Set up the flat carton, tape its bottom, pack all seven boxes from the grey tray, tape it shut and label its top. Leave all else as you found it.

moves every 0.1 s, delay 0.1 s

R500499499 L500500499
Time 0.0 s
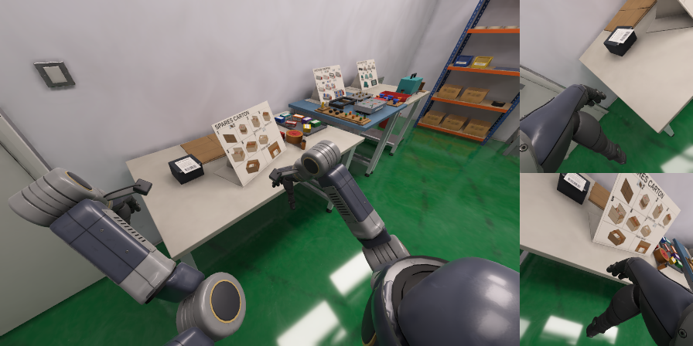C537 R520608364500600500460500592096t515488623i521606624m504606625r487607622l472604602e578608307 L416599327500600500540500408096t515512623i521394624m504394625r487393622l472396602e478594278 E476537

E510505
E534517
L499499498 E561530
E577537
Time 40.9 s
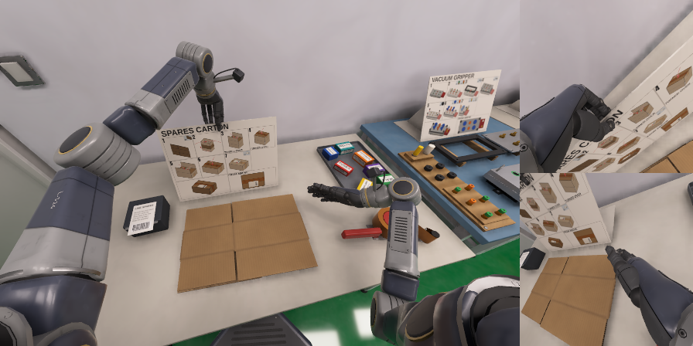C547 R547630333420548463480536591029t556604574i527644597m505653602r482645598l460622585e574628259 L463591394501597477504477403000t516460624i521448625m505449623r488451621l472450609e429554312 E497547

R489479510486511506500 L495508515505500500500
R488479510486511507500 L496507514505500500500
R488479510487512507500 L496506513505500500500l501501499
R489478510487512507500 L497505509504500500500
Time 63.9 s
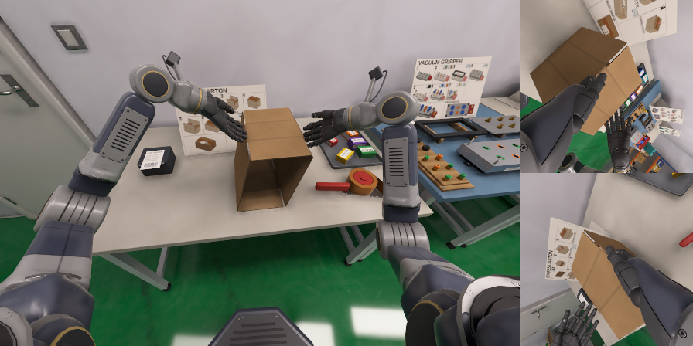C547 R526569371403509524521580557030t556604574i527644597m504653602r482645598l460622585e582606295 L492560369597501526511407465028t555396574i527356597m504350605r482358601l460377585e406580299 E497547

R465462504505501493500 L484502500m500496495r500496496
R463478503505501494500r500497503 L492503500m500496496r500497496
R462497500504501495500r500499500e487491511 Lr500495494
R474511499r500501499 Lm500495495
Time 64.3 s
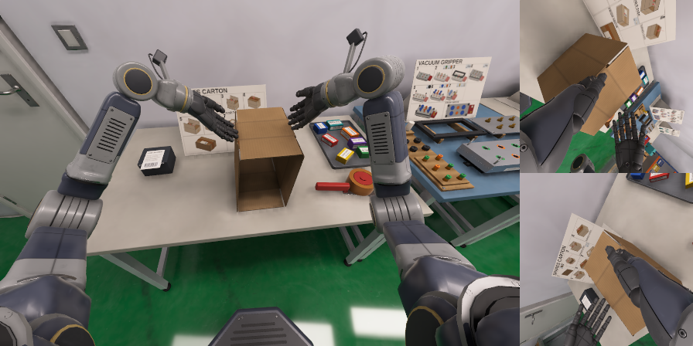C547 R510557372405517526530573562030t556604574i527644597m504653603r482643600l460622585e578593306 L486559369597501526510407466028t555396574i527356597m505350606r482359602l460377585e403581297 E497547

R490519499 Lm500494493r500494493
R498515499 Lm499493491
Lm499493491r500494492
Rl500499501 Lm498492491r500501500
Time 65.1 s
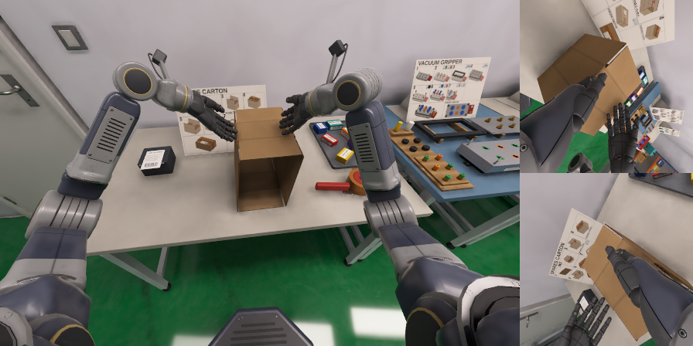C547 R505562372405519527532571563030t556604574i527644597m504653602r487643600l460621586e575596306 L486559369597502526511407465029t555396574i527356597m505348604r482355597l460377585e403581297 E497547

R501503500r493503496l500501499 L492488502501500507500m499498498
Rr492503495 L485500501503499510500m501504505
Rr492503494 L490520501507497511500m501506507
R500502499r491504493l499501498 L501536502511496510500
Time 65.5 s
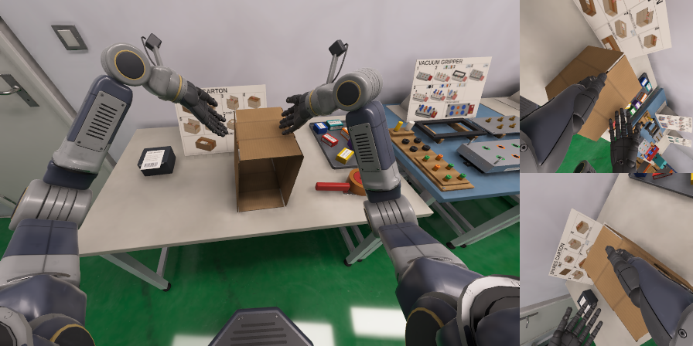C547 R506562372406519527532571563030t556604574i527644597m504653602r486642601l461622586e575596305 L481557370595513528523410463031t555396574i527356597m504344599r483355597l460377585e402574298 E497547

R501496499500500501500r490504493 L509542503514496510500e496523489
R503489498501500501500r490504492 L512539502515497510500
R513487496503500501500r492505490l500501500 L511535501515497509500
R524490495506501501500r501504494l500500501 L509531501515497509500
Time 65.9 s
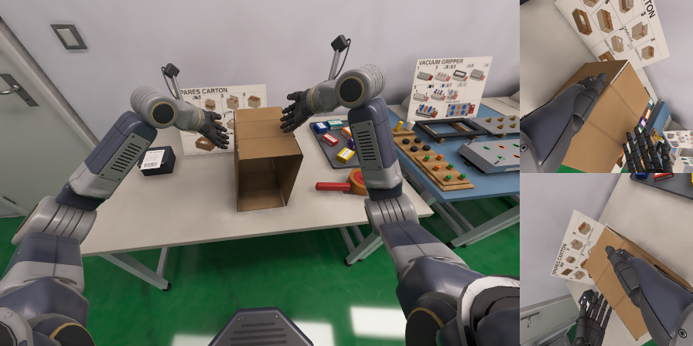C547 R506559372405518527532570564030t556604574i527644597m504653603r477644598l460623584e576595305 L485575372591520536537424447029t555396574i527356597m504347602r483355597l460377585e400583293 E497547

R530503496509501500500r505501498 L507529501516497508500
R529516499511501499500r506498504 L506527500516498507500e502523487
R517532504513502498500e505536468 L504527499515498506500e502523485
R503545506515502497500r502498503e495542462 L502525498514499505500
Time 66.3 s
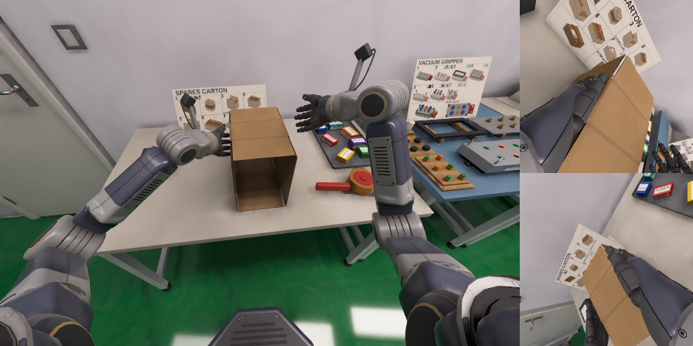C547 R518563372406515531534560573030t556604574i527644597m504653602r481646596l460623585e580601299 L487588373588521544547444432030t555396574i527356597m504347601r483355597l460377585e401593288 E497547

R496549505516502497500e486544457 L502524497515499504500
R495547503517502497500e482540455 L501524497515499504500
R496543500517502498500 L501524496516499503500m500501501
R497539497518502499500 L500523496517499503500m500500501
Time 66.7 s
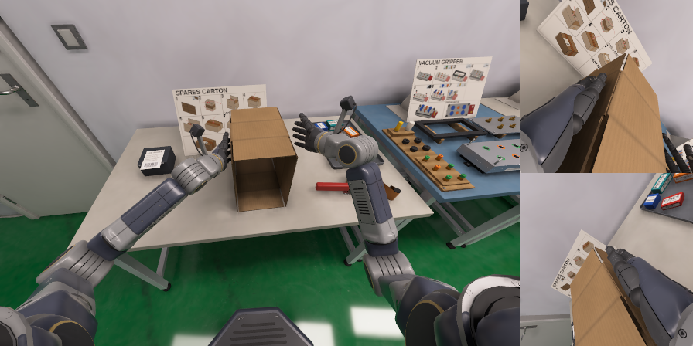C547 R517584374408511537538538584030t556604574i527644597m504653603r482645598l460623585e576620281 L488598372586516549551464422030t555396574i527356597m504347601r483355597l460377585e403605279 E497547

R497537495518501499500 L501523495518499503500m500501501
R497536495518501498500 L501522496518499503500m500500501
R497532497516501499500 L501520497516500502500
R497528498514501500500e498504479 L501517499514500501500
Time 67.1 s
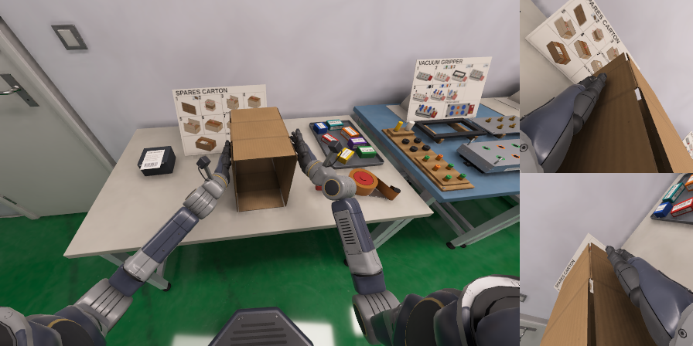C547 R516600373408503540540514591030t556604574i527644597m504653602r482645598l460623585e567630261 L489608371585506552553488416030t555396574i527356597m504346602r483355597l460377585e413622264 E497547

R498525499513501500500e503501486 L500514499513500500500m500501500
R500522499511501499500e498502490 L501512499511500500500m500503503
R499520499510500499500e491503493 L501511499510500501500m500504504
R498519499510500499500 L501511499510500501500m500498497
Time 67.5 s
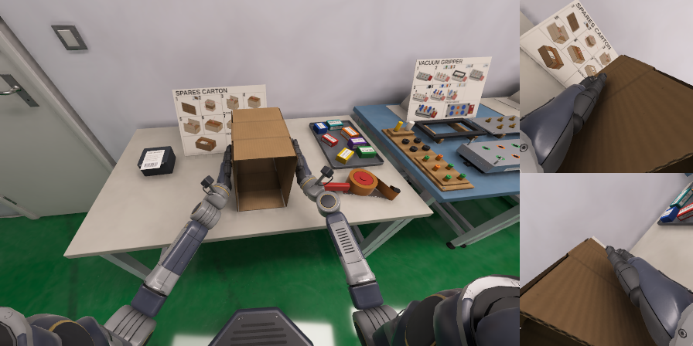C547 R515610373409496541541497591030t556604574i527644597m504653602r482645598l460623585e565632254 L489614371585498552553504415028t555396574i527356597m505350606r483355597l460377585e427630253 E497547

R497520499511500500500 L500514498510500500500m500495493
R495522499512500500500 L502517498511500500500m499494492
R493520498512501500500 L503513499510499500500
R489510498 L509506500506499500500
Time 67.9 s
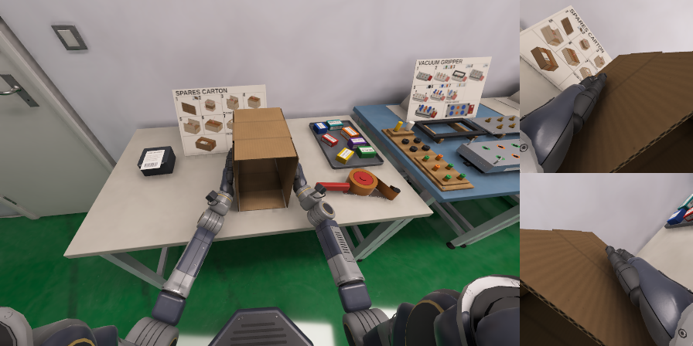C547 R513619373409490539540482590030t556604574i527644597m504653602r482645598l460623585e559633253 L490620371585491551552518417029t555396574i527356597m505349605r483355597l460377585e441633248 E497547

R487502498 L512501501
L508498500m500498496
R495499498t499500500 Lm500498496
Lm500499496
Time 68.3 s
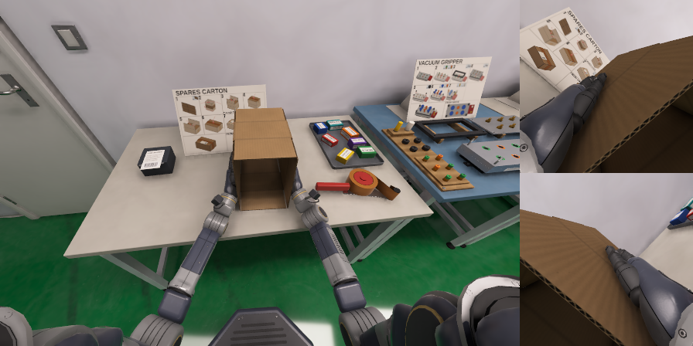C547 R510621373409488540542479588030t556604574i527644597m504653602r482645597l460623585e558633253 L493621371585489552553521418029t555396574i527356597m504347603r483355597l460377585e443633249 E497547

Lt501501501
R495496497499499499500 L504496498499500500500
R494489496496500499500t499500501 L504489497496500500500m500500501
R494483495494500498500t501500501 L504483496493501500500m500502504
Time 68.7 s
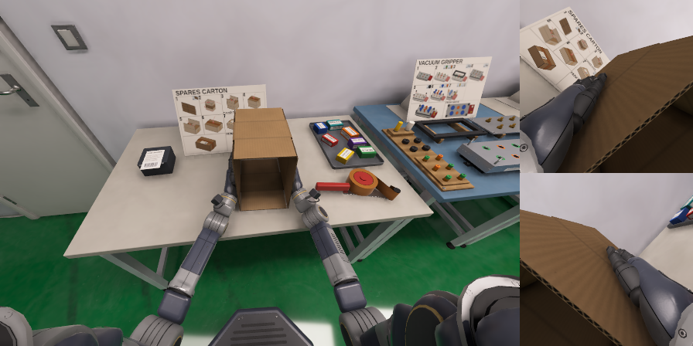C547 R510621372409489540541481589029t554604574i527644597m505654602r483645597l460623585e558633253 L493620371585489552553519417030t555396574i527356597m504346599r483355597l460377585e443633249 E497547

R494481494493500498500t500500501 L504480496492501501500
R494481494492500499500t502499500 L503480496492501501500m500501501
R493482494492499499500t499500500 L503479497493501500500
R493484494493499498500t501500500e510498503 L503482496493500500500m501500501
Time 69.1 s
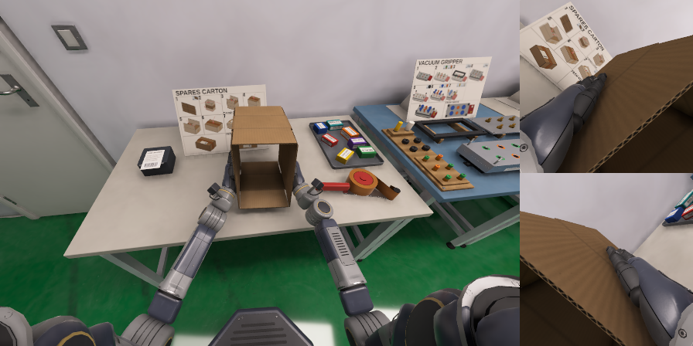C547 R510614371409494541542491590029t554605574i527644597m504654602r483645597l460623585e560633251 L493613370585494552552509415030t555396574i526356596m504347602r482355597l460377585e438633249 E497547

R493484494494500499500t502499500e505499502 L503486495493500500500m501501502e471492514
R493485493493500499500t503499501e502500503 L503487494493501500500m501500501e469489517
R494485493491499499500t503498501 L503486494491501500500t502501501e468486521
R494482493487500498500 L504483494487501500500m500499498e464479529
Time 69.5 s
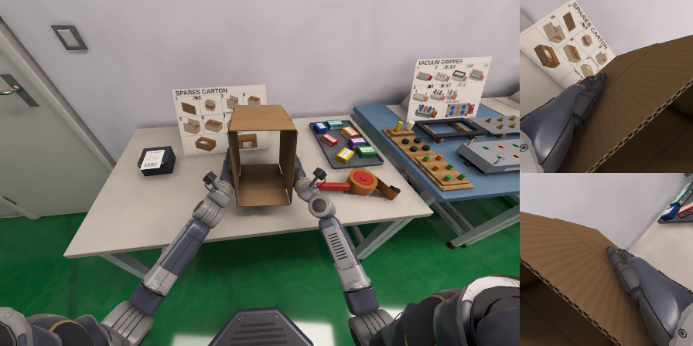C547 R510608370409499542542501591030t555604574i527644596m504654601r482645597l460623585e563633252 L492607369585499552552499415030t555396574i527356596m505346602r482355597l460377585e426629254 E497547

R495480493484501498500t502499500r500499501l501500500 L504481494484502500500m500500499e462472536
R496479493483501498500t501500500i500499501r500499502 L504481493482502501500t502501500
R496480494482501499500t500500501 L504482493481502501500m500501500
R496482494482501499500t501499501r500498502l500499501 L504484493482502500500t501501500m500499498
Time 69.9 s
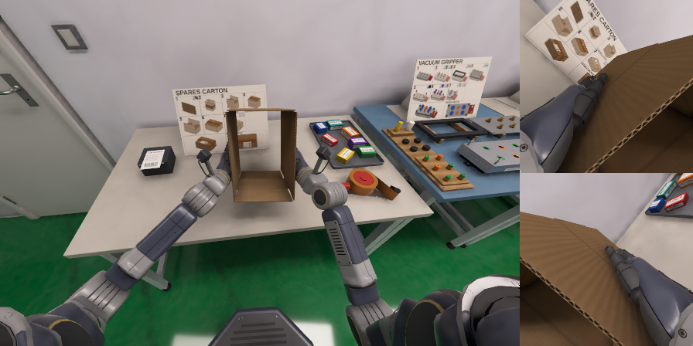C547 R510600367410511542543522587030t556604574i527644596m504654601r482646597l460623585e563632257 L492600367586511550551477417030t556396574i527356597m505347603r482355597l460377585e411619267 E497547

R496485494483501499500m500498501r500497503 L504486493482502500500
R495487495483500499500t502499500 L504489494482502501500e488466531
R495489495482500499500t501499500m500499500r500499501 L504491495482502501500t502501501m498499497e491467528
R495492495482500499500m500498502 L504493495482502500500t503501501m498499497e495471524
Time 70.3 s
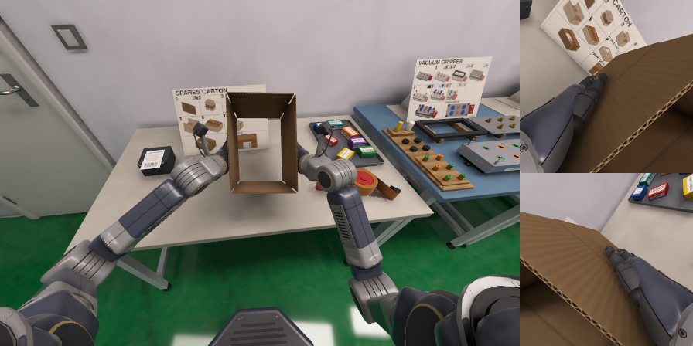C547 R509595366411522539545544578029t556604575i527643597m504653602r482645598l460623585e567627271 L492595365587523544550456425030t556396574i527356597m505347603r482355597l460377585e404606280 E497547

R495494496482500499500t501500500m500499502r500499500 L503496495482502500500m499499497e498474522
R495496496483500499500t501500500 L503498496482502500500t499500501m500499496
R494498496483500499500 L503500497482502501500t500500501m501499497
R495501497482500499500t501500500m500499501r500498502 L503503497482502501500m501498495
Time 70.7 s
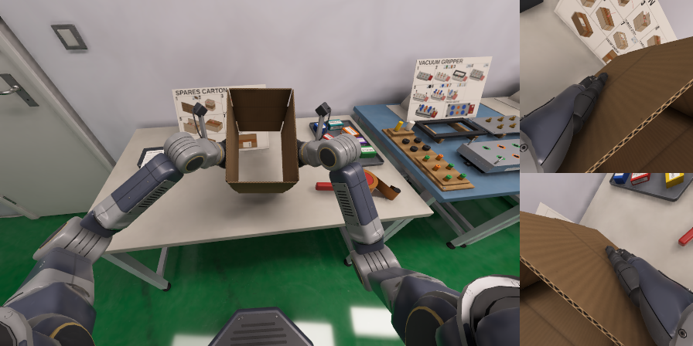C547 R509594364412532533547563562029t556604574i527643597m504653602r482645597l460623585e570620284 L492594364588532535548437439031t557397574i527356596m503346601r482355597l460377585e403596288 E497547

R495504497482500499500 L503506497482502501500m501500500
R495508498483500499500m501500501 L504510497482502501500t500500501m500502503e506486513
R495511498483500500500m501499501r500499502 L503513497482502501500e507487512
R495515498482500500500m501499501 L503517497482502501500t499500501m500501502
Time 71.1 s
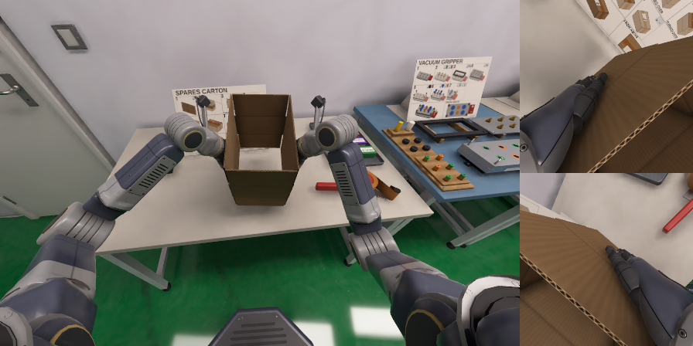C547 R509598363412540525547577543030t556604574i527644597m504654602r482644597l460623585e569613293 L492598363588540524547423457030t557396574i527356596m504346601r483355597l460377585e405590294 E497547

R496517498483500499500m500500499e499490511 L503519498483502501500t498500501i500501501r500501501
R500516498486500500500t501499501m500499501r500499502 L500518498485502501500t497499501m501501502
R504513499489500500500m500499502 L496515498488502501500t499500501m501500501
R512507499m500499501 L487508498t501501500r500501501
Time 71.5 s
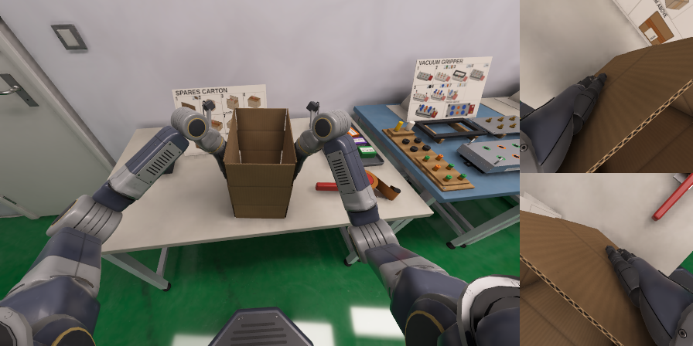C547 R509605362412544515547585523030t556604574i527644596m505654601r482645597l460623585e569610296 L491605363589545511546415475030t555396575i527357597m504347602r482355597l460377585e408588297 E497547

R517501499498500499500r500499501 L482503498498500501500t498500500
R512500499t499500500m500500499r500501499 L487500498t502500499r500499500
Rt499501500 Lt501500500
L499500500
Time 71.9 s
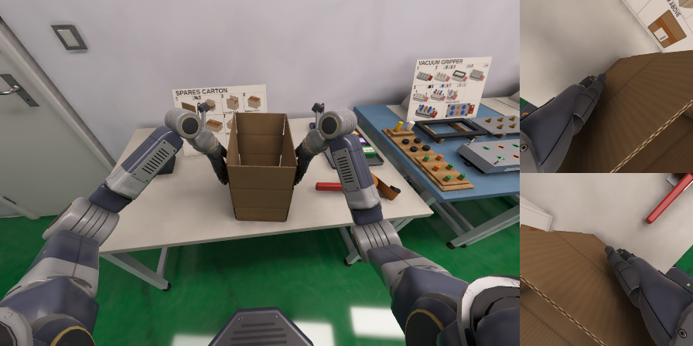C547 R514606363412545513547586521030t556603575i527643597m505653602r482645598l460623585e570610296 L486606363589545509546414478030t555396575i527357597m505346602r482355597l460377585e407588296 E497547

hold
R503493498501499499500t501500500 L499496499501502501500t501500500r500499499
R509473496503493496500t500500499e514480513 L495485497503507504500
R515456495504488493500t499500500e529460522 L491475497505512507500
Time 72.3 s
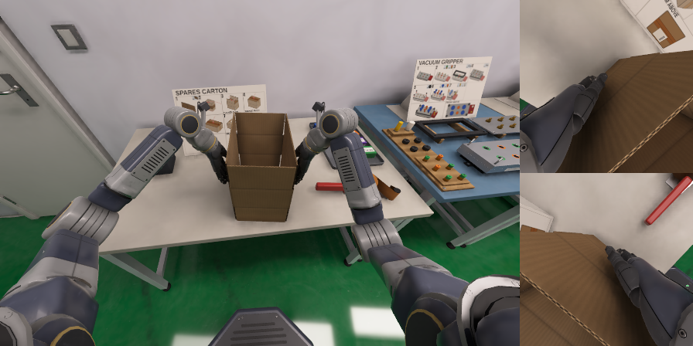C547 R515604362412546512548585522030t557603575i527643597m505653602r482645598l460623585e570609296 L486605363588546508547415476030t556397575i527357597m505346602r482354597l460377585e407588296 E497547

R518450494505486492500t499500500e535448522 L490470497507515509500r500499499
R518452494505486492500t498501500e534446516 L492470497507515509500t498499500
R518457495505486492500e529448510 L492471497506515508500t499500500
R518466496505485492500t500501500e525452505 L491471496506515508500t501500500
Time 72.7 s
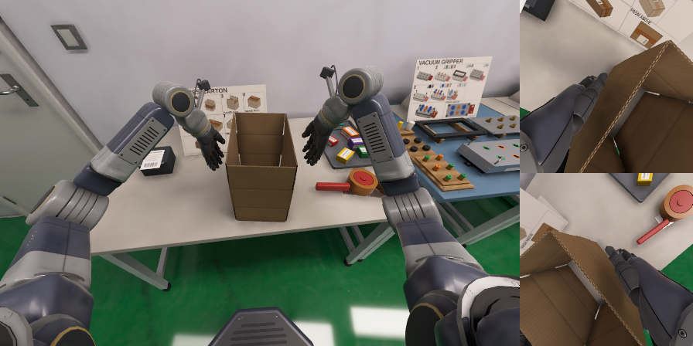C547 R522584360418557498552576538029t555604574i527643597m505653602r482645598l460623585e584590304 L481593361582557494550424458030t556396575i527357597m505346602r482353596l460377585e405578299 E497547

R519477498505485492500e521462500 L491471496506515508500t499500500
R520485500505485492500e517469497 L491473495506515508500
R520488501505485492500t500500501e515473495 L490477493506515509500t499500500
R520489500505485491500e514473494 L489482489506515509500
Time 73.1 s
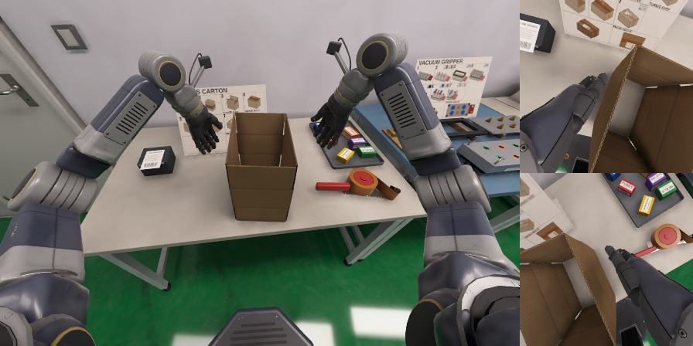C547 R531575359427567485550567555030t557604574i527643597m505653602r482645598l460623585e594572305 L477582359571568482547435440030t555396575i527357597m505346602r482353595l460377585e405568301 E497547

R520489500505485491500t499501500e513473493 L488489484506515508500
R519488500505485492500e512472493 L486495480506515508500
R519488500505485492500t500500499e510473492 L485498478506515508500e485497489
R510489500506486491500e505472494 L486497478506515508500e486494488
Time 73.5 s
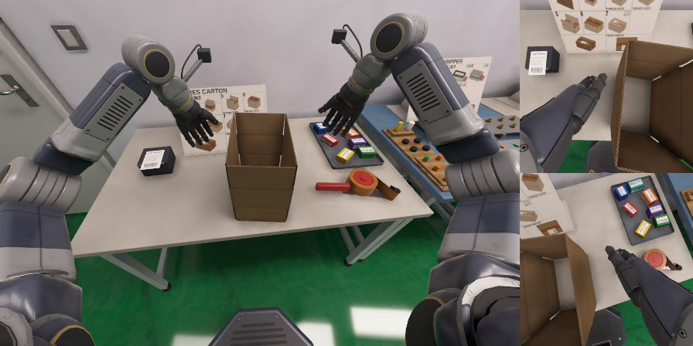C547 R540571359441577475543556571029t556604574i527643597m505653602r482645598l460623585e600560301 L471578352557578474539447425030t555396575i527357597m505346602r482353595l460377585e402562300 E497547

R484492500505487492500e494472503 L486496479506515508500e483488488
R459497499504487493500t498501501e480479514 L486498479506515508500e483487484
R447499500504488493500e469484521 L485498479506515508500e485491485
R445499500505488493500e465489522 L486498478506515508500
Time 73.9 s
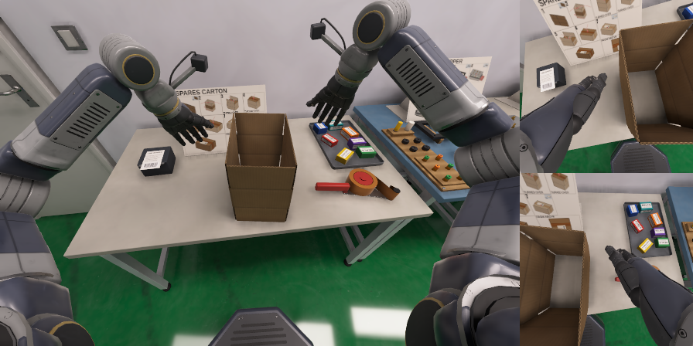C547 R532569360457585470534546582029t556604574i527643597m505653602r482645598l460623585e597549303 L464578343540587472527459413030t555396575i527357597m505346602r482353595l460377585e394558294 E497547

R446499499505488493500t501500500e460489522 L487498478506515508500
R447499499504488493500t501500500e458489519 L487497478506515509500e486490484
R447499499504488494500e455489517 L487497478506515509500e485485480
R446498499505488494500t499501500e453490514 L487497477506515508500e486491481
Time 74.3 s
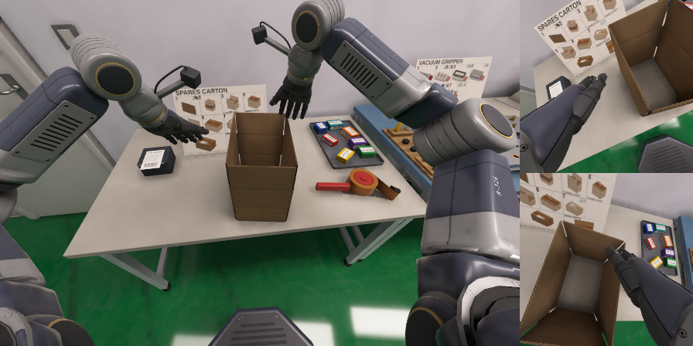C547 R509569360472591469522538590029t556604574i527643597m505653602r482645598l460623585e581543311 L458577334522594473510470405030t555396575i527357597m505346602r482353595l460377585e388555287 E497547

R446499499505489493500t501500500e451491511 L487498477506515508500e489499482
R447499499505489493500e449491507 L487498478506515508500
R447499499505488494500t499500500e446493504 L487498478505514508500
R447499499504488494500 L489498477505515507500
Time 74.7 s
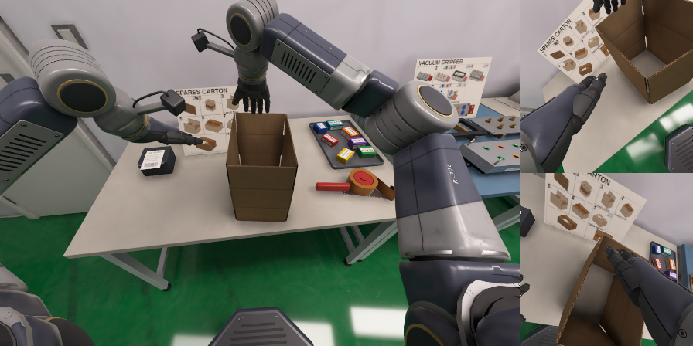C547 R486569360487595471509530595030t557604574i527643597m505653602r482645598l460623585e560539316 L451577325504598479491480402030t555396575i527357597m505346602r482353595l460377585e383553279 E497547

R448499498504488493500 L494497475504516504500e489498478
R455499498505489494500 L498495474502517502500e489495477
R475499498 L500494473500518500500e492502482
L502494473500518499500
